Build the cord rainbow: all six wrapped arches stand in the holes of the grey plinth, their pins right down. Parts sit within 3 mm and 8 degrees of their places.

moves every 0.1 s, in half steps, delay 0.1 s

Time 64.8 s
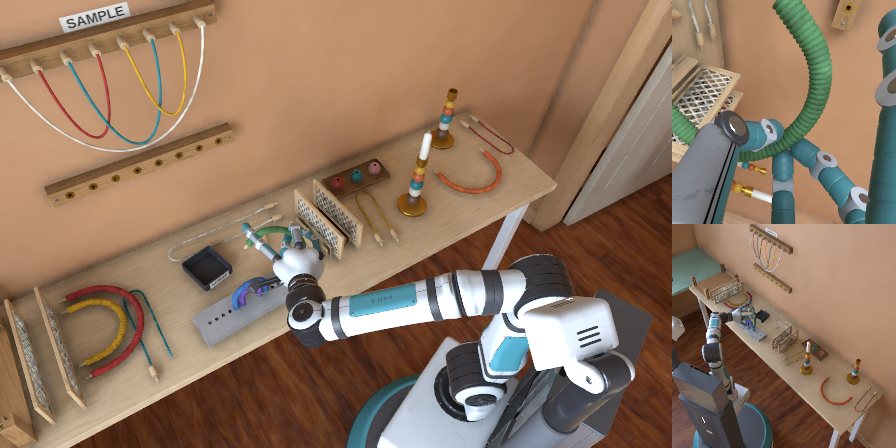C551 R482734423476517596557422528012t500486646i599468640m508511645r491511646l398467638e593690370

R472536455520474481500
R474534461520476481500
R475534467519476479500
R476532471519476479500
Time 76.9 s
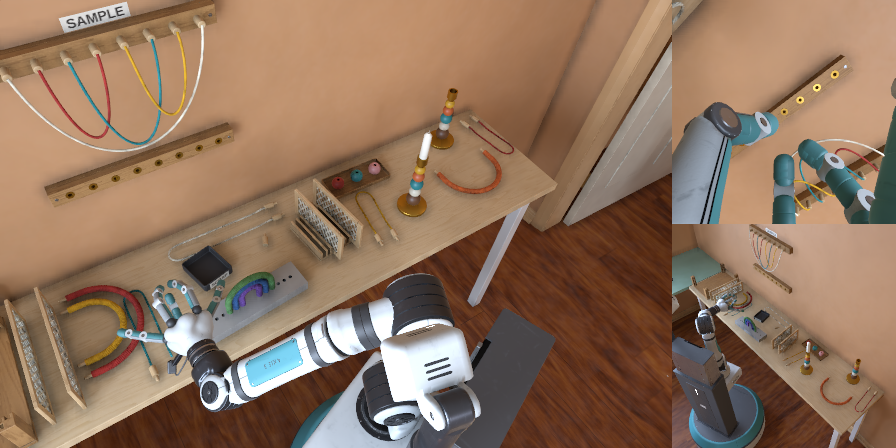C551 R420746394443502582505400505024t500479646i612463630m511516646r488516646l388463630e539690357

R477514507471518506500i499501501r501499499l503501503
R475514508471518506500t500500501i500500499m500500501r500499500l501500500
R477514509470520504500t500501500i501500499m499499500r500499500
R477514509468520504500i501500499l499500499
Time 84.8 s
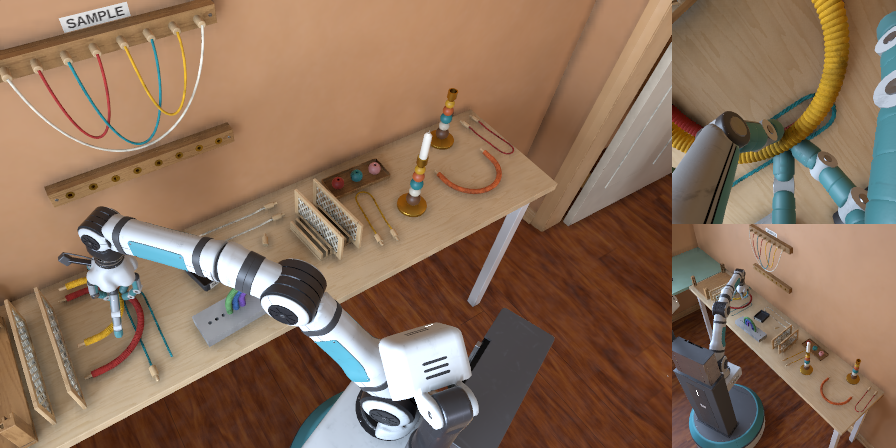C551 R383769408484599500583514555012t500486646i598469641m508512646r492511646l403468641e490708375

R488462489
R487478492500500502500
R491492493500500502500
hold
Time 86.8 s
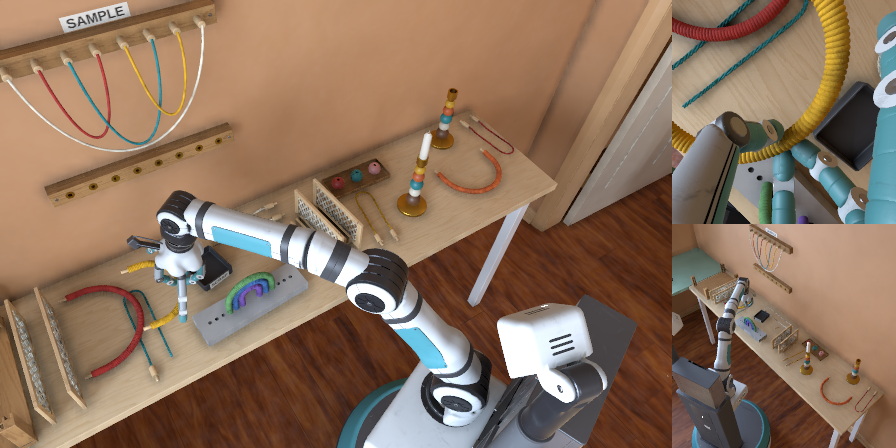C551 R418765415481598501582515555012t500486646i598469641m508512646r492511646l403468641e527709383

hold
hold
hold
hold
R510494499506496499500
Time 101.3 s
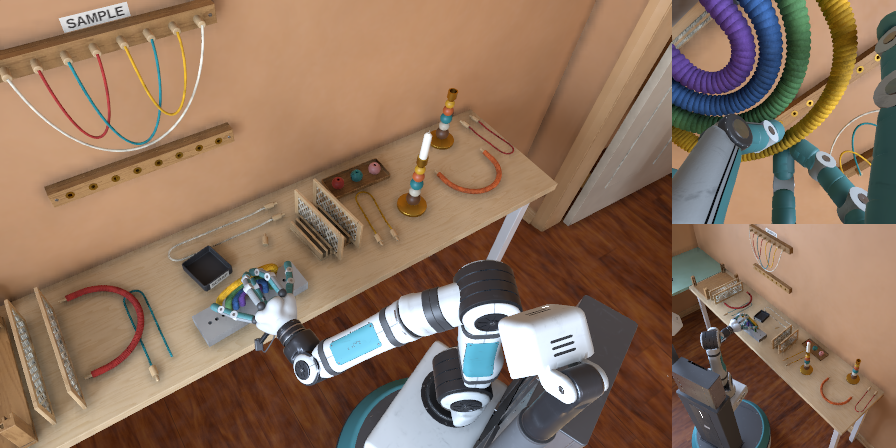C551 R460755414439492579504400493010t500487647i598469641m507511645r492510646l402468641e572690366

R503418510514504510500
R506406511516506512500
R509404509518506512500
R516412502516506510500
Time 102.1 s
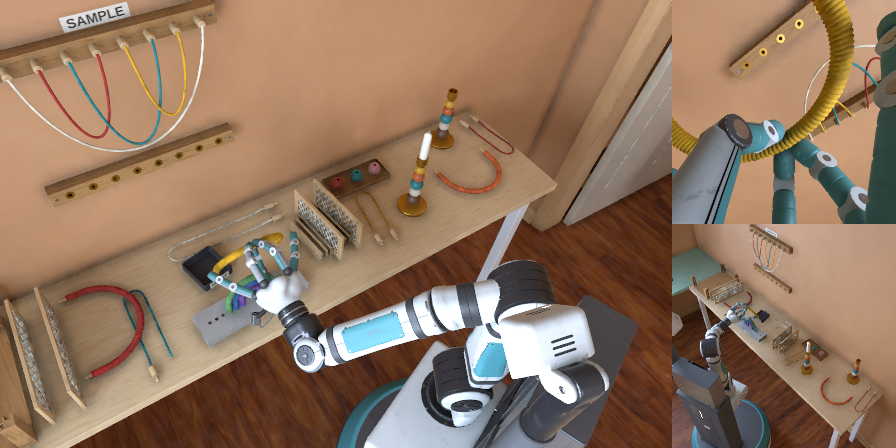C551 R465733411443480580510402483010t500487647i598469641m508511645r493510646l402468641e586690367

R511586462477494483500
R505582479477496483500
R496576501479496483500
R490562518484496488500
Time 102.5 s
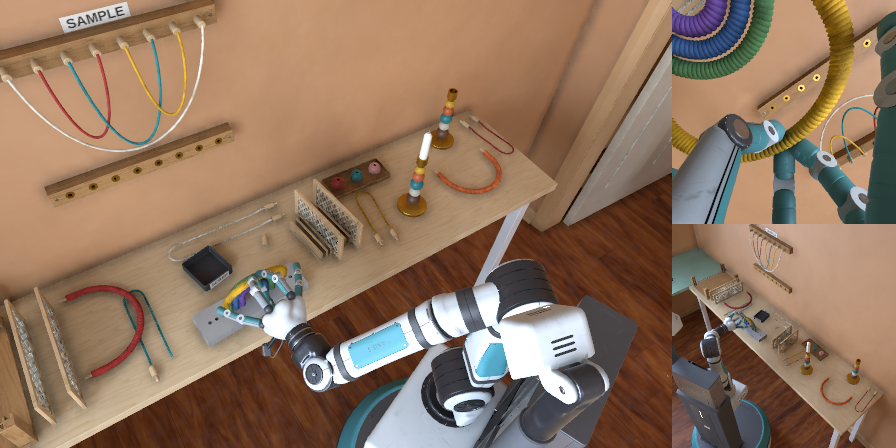C551 R466752406439500579498400499010t500487647i598469641m508511645r493510646l402468641e584690367

R489548524491498493500
R491532519
R493518511498500498500
R499508506
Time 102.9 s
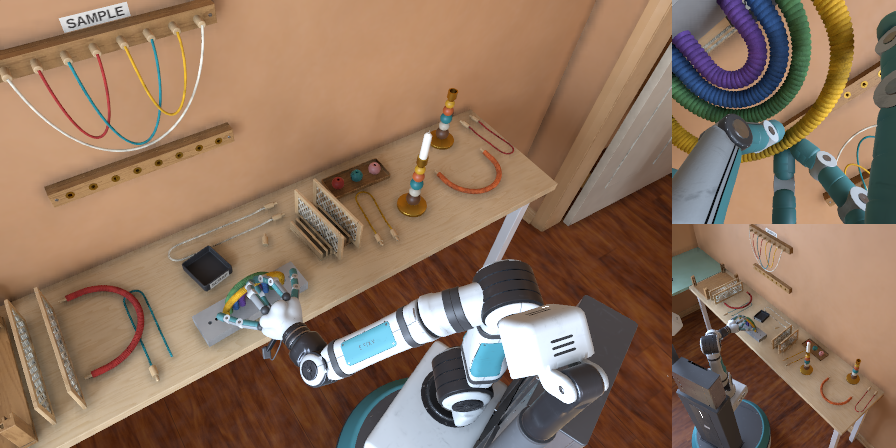C551 R463760410438506578494400503010t500487647i598469641m508511645r493510646l402468641e579689366

hold
hold
hold
R498498502
R495500507498502500500
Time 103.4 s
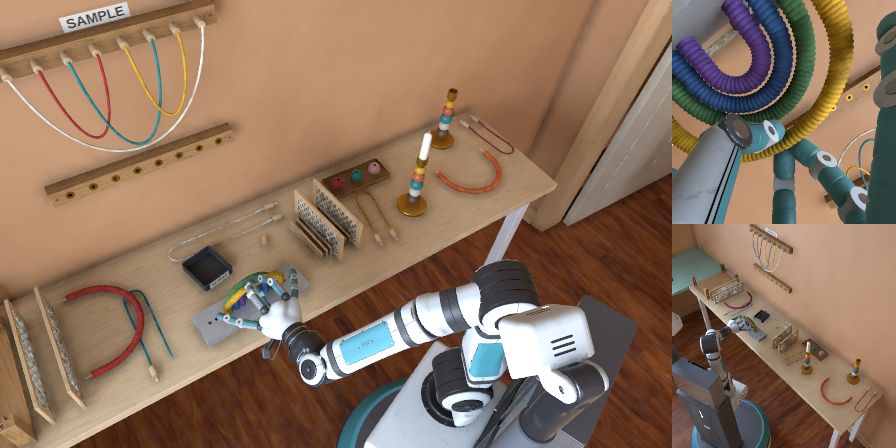C551 R463761410438506578494400503010t500487647i598469641m508511645r493510646l402468641e578689366

R491502511498504498500
R491502511498504498500
R493502509t499505497
R495500507498502500500
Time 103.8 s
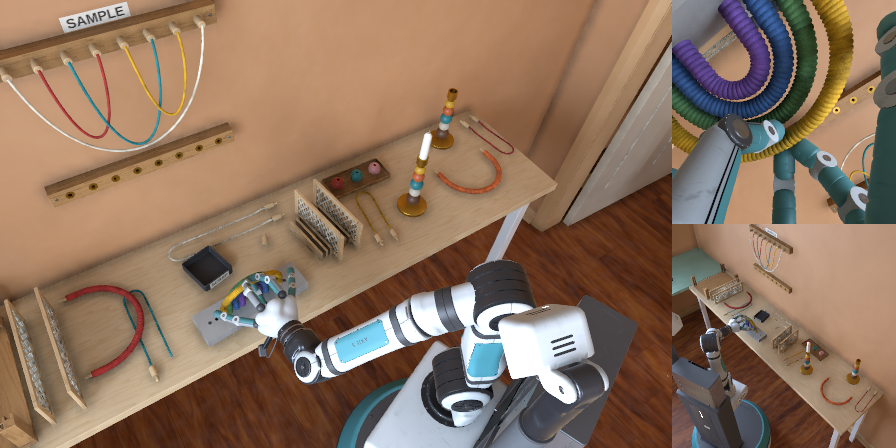C551 R461761412440508580494400505010t500487647i598469641m508511645r493510646l402468641e575690366

R499500504
hold
hold
hold
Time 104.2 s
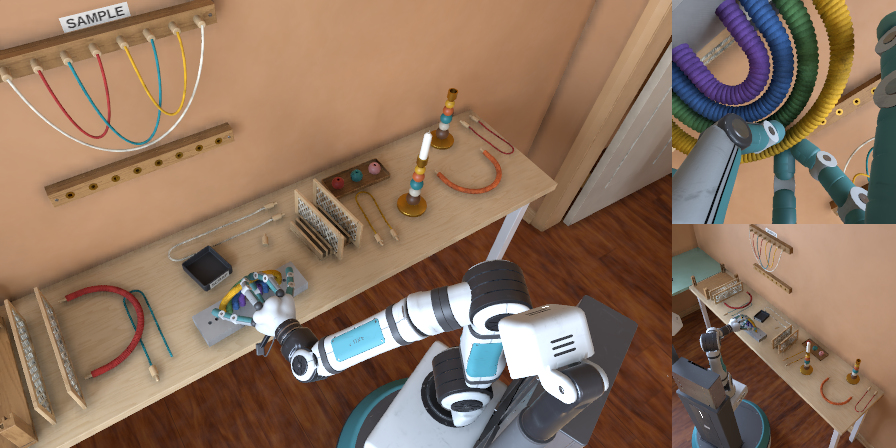C551 R461762413440508580494400505010t500487646i598469641m508511645r493510646l402468641e575690366

R502500502504500501500
R502500502507502505500
R502500502505502505500
hold
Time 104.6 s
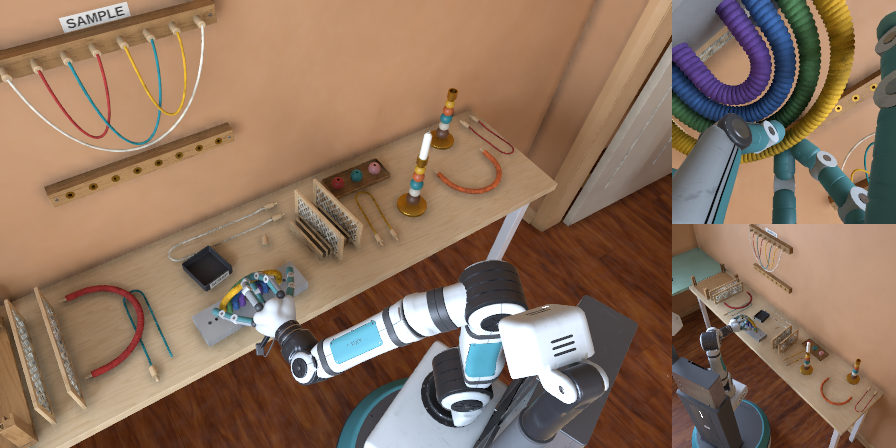C551 R461762413441504581496400502010t500487646i598469641m508511645r493510646l402468641e572690366

hold
R502502502502500502500
R500504502
R500504502
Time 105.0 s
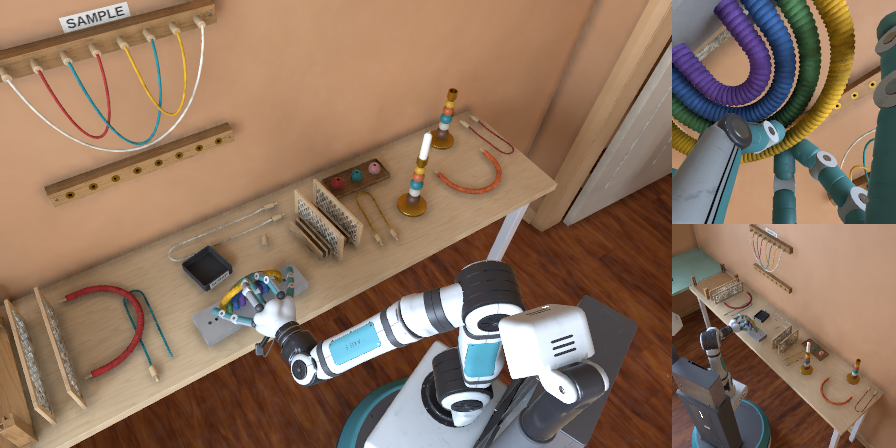C551 R461763413441503581497400501010t500487646i598469641m508511645r493510646l402468641e571690366

hold
R502502502m499499500r501497499
R502504500
R502506500
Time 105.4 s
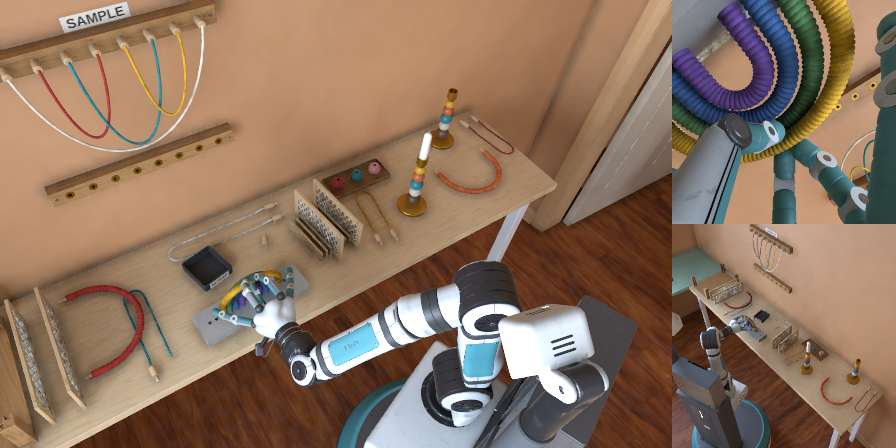C551 R461763413441503581497400501010t500487646i598469641m508511646r493511646l402468641e570690366

R502506502
R500506502
hold
Rt500503498m499497498r502495497
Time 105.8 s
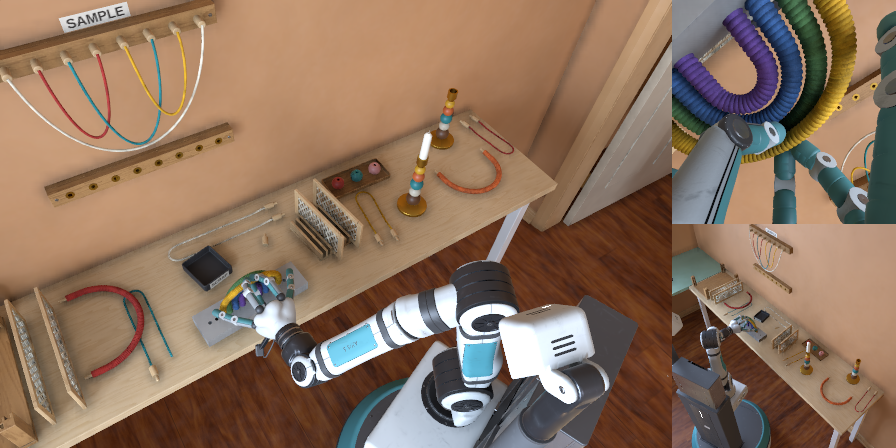C551 R461764413441502581497400501010t500488646i598469641m507512646r492512647l402468641e569690366

hold
R502500500500500500500t500502499
R502494500m500497499
R502488500
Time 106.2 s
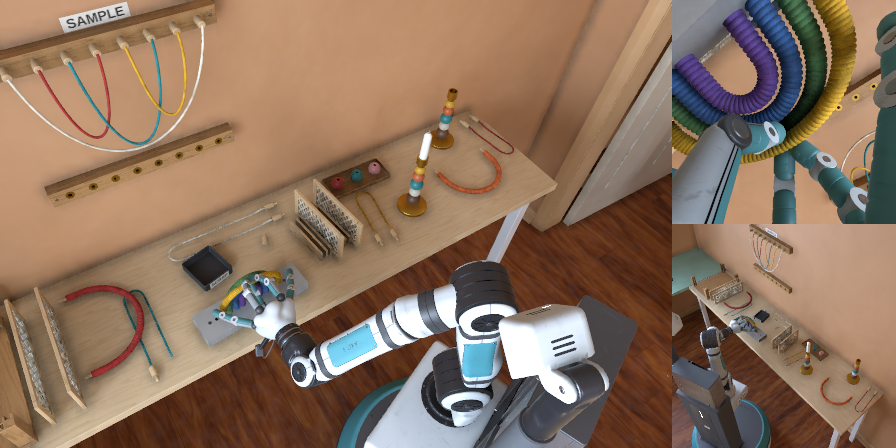C551 R461764413441502581497400501010t500488646i598469641m508511646r492511646l402468641e569690366

R502488502
hold
hold
R500498500
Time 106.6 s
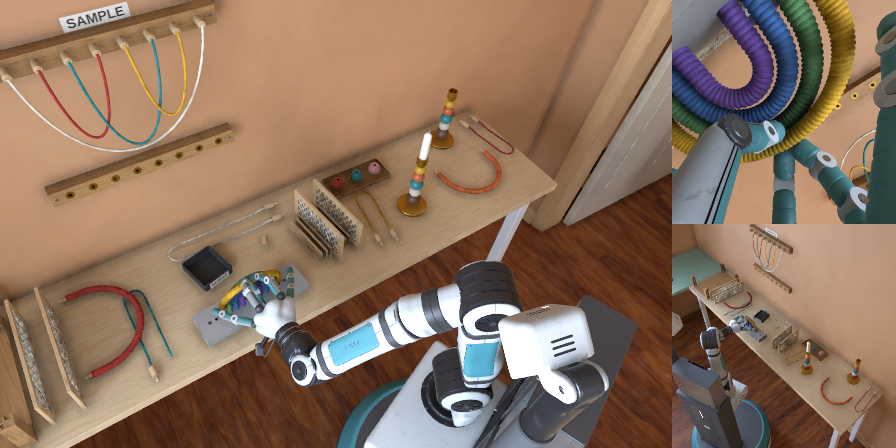C551 R461763413441503581497400501010t500487646i598469641m508511646r493510646l402468641e571690366

hold
R502498500498502498500
R502500502497502496500
R502500502
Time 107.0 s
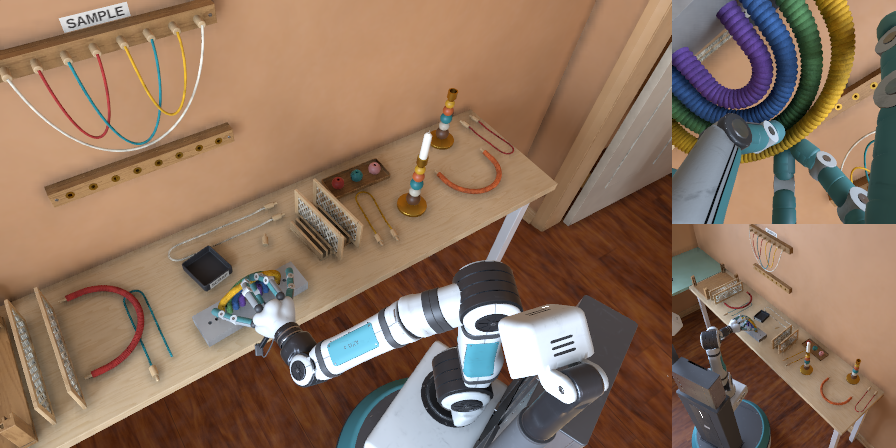C551 R461763413442504581496400502010t500487646i598469641m508511646r493510646l402468641e571690366

R502502502
hold
R502504502
R502506502
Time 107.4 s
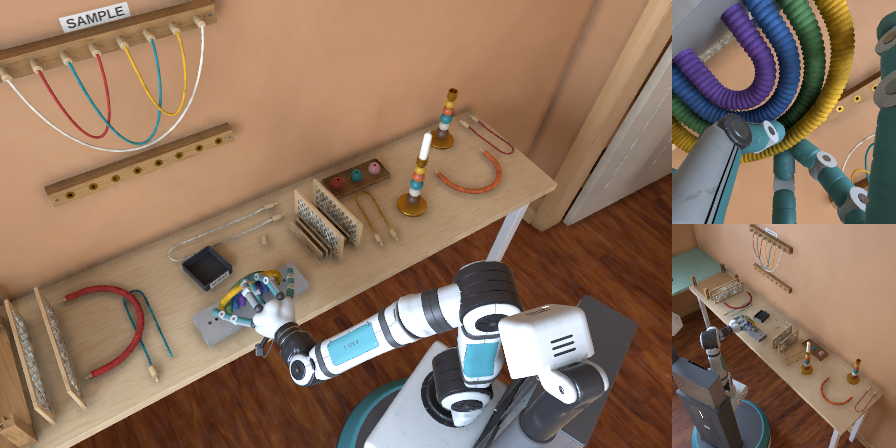C551 R461763413442504581495400502010t500487646i598469641m508511646r493511646l402468641e570690366

R502508500
hold
R500506502
hold
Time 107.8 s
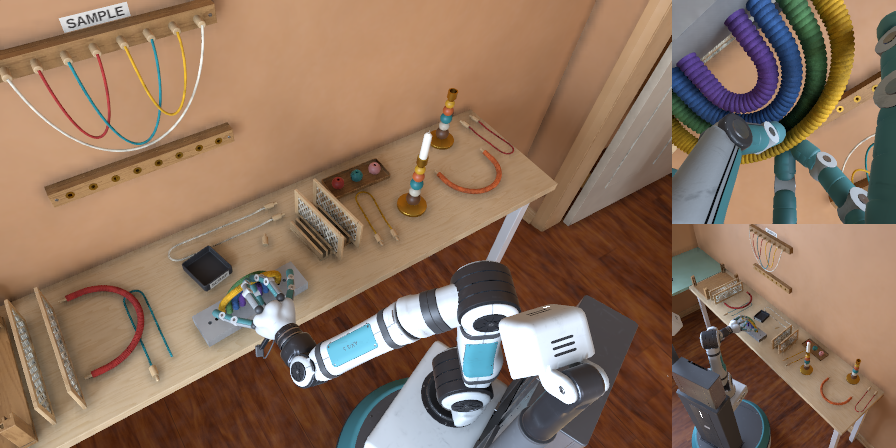C551 R461764413442504581496400502010t500488646i598469641m508512646r493511646l402468641e569690366

hold
R502494502
R502488502
R502490502
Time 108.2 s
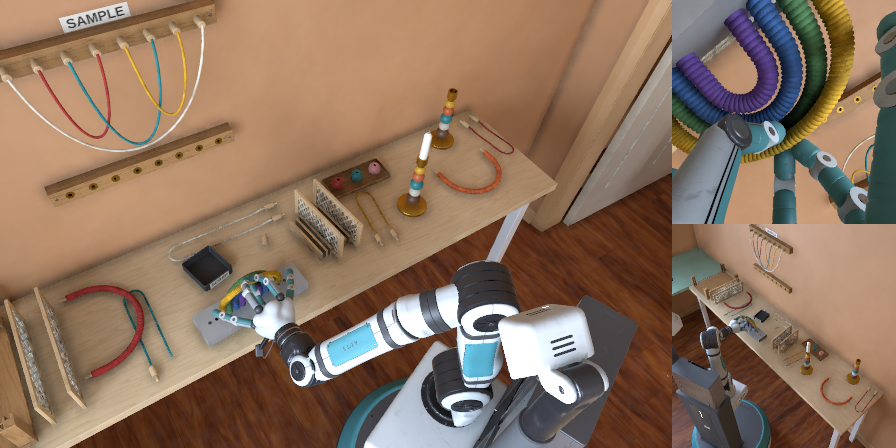C551 R461763413442504581495400502010t500487646i598469641m508511646r493510646l402468641e571690366

R502494500
hold
hold
R502496502494500497500
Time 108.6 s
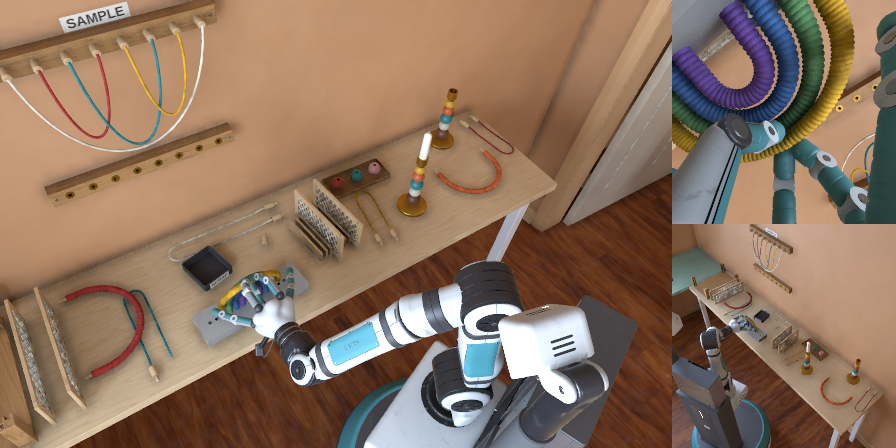C551 R461763413442504581495400502010t500487646i598469641m508511646r493510646l402468641e571690366

R504494501489498493500
R504494501
hold
hold
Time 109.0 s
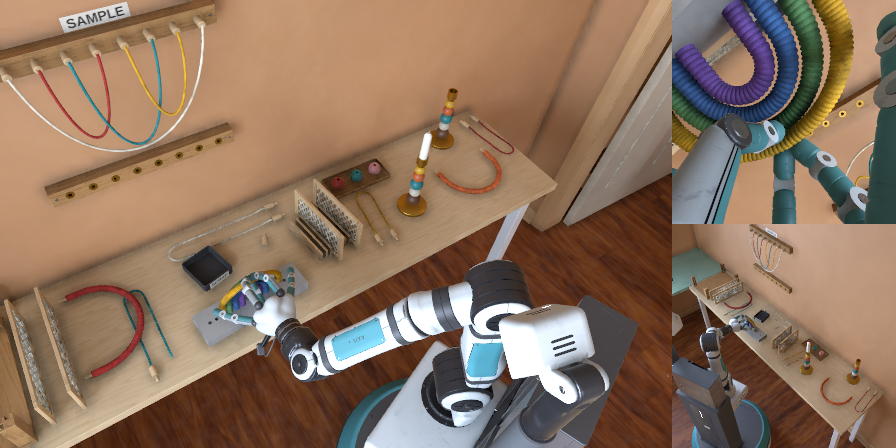C551 R461762413441510580492401507010t500487646i598469641m508511646r493510646l402468641e575690366

R500500500498500498500
hold
R500500500500500498500
hold
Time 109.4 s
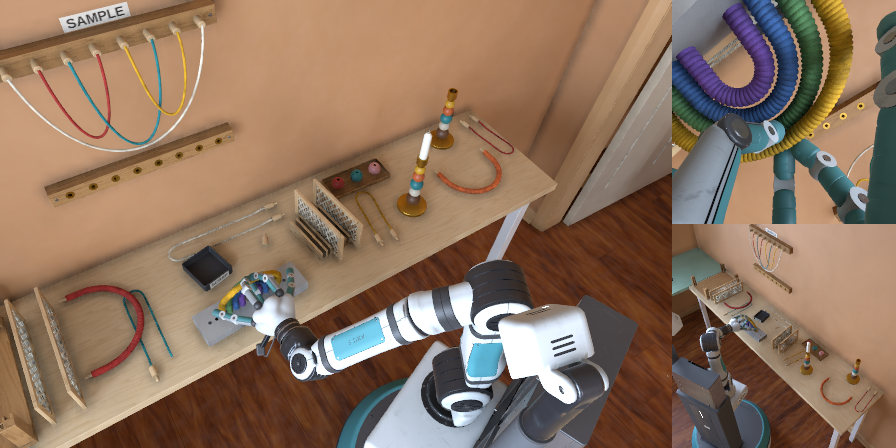C551 R461763413441512580491401507010t500487646i598469641m508511646r493510646l402468641e575690366

R502502502
R502504502
R502506502
R502506502
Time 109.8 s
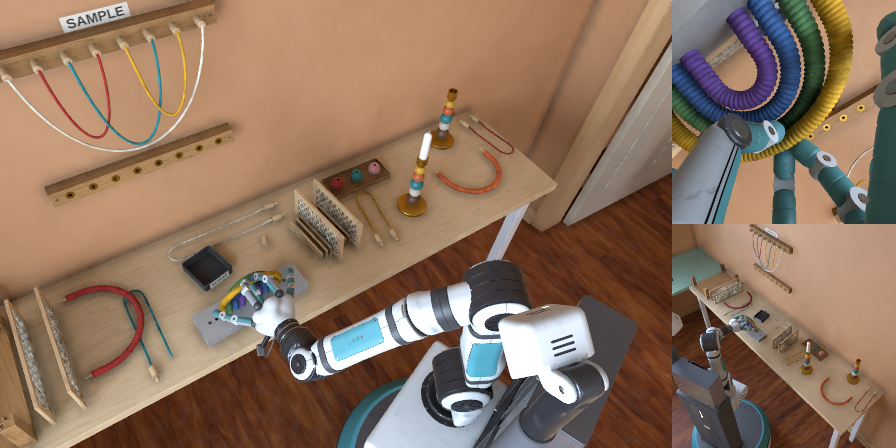C551 R461764413441512580490401507010t500487646i598469641m508511646r493510646l402468641e574690366

R502504502
hold
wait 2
R502496500t500502499m499499499r501498499
R502494500t500501500m500499500r500499500
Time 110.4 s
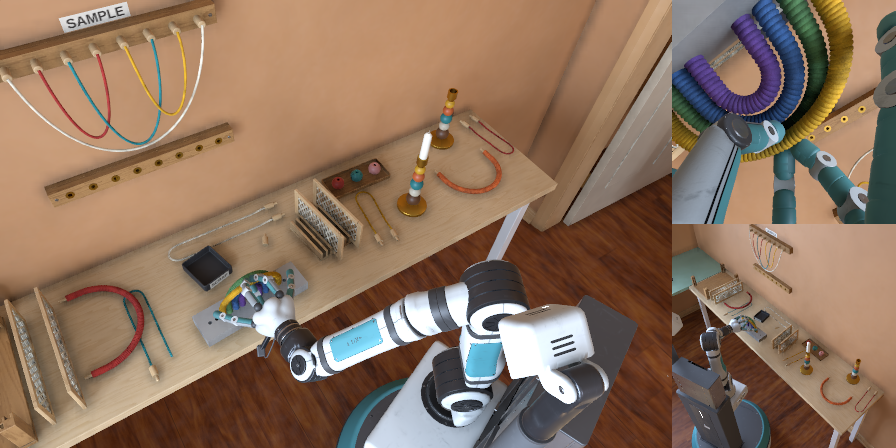C551 R461764413441512580490401507010t500487646i598469641m508511646r493510646l402468641e574690366

R502492500t500499500m500501500r500501500
R502488500m501501500r499501500
R502482500t500499500m501501500
R502478500t500499500m501502500r499501500
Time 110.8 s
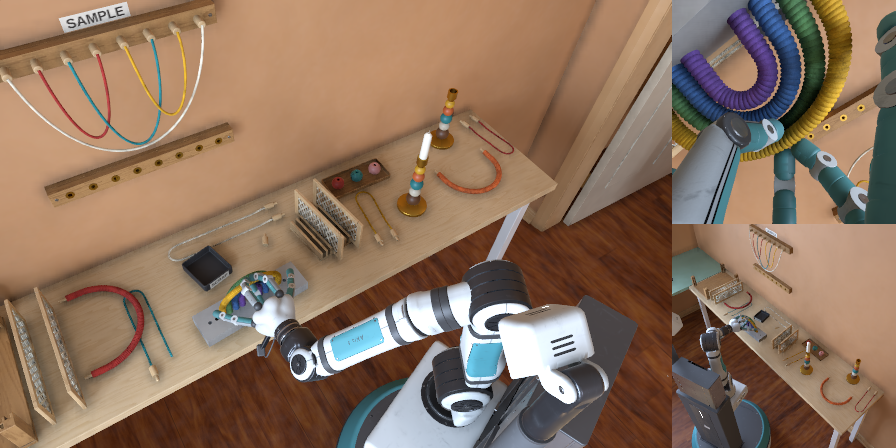C551 R461762413441512580491401507012t500485647i598469641m508512646r492511646l402468641e576690366

R502484500t500495499i501500499m503504500r497504500l499500499
Rt500493499i507497495m503504500r496505500l492498495
Rt500493499i511496492l489496492
Rt500496500i511496491m502502501l489496492
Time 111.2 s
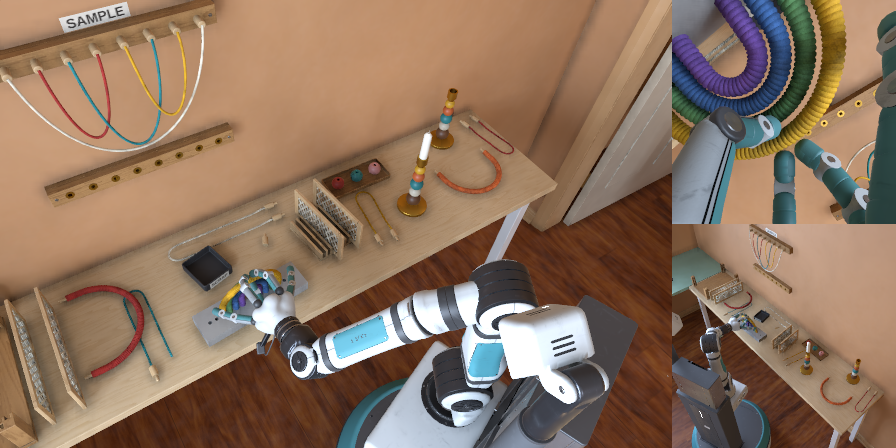C551 R461760412441512580491401507022t500479646i602467638m511515646r490515646l397467638e577690366

Rt500500501i508497493l493498494
Rl495499496
Rt500502500i503499497l497499497
hold
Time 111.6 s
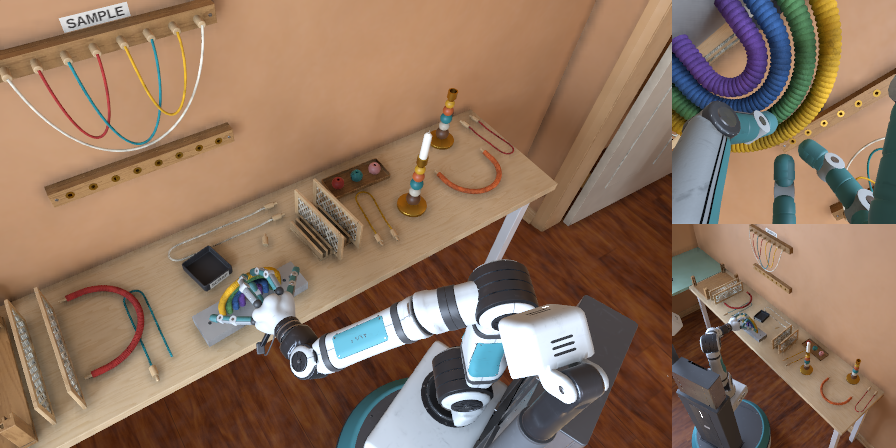C551 R461760412441511580491401507026t500478647i611464630m512516647r488517646l389464631e577690366

hold
hold
hold
hold
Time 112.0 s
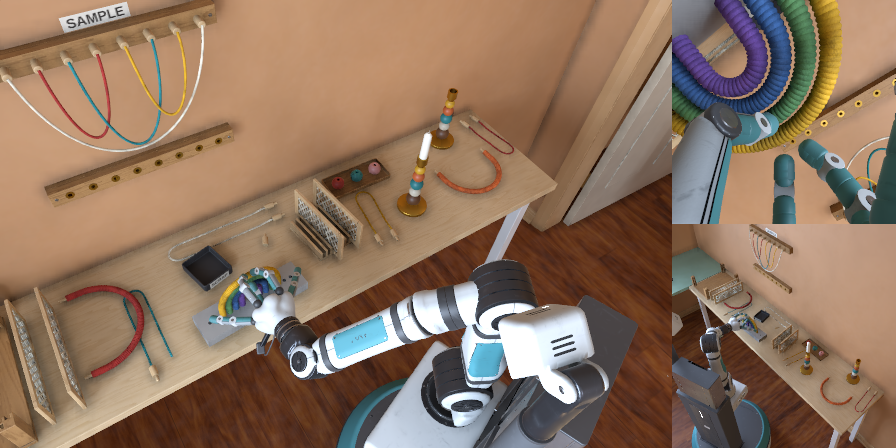C551 R461760412441512580491401507025t500479646i612463629m512516647r488517646l387463629e577690366

R504498499
R507498495
R512494486
R521486477
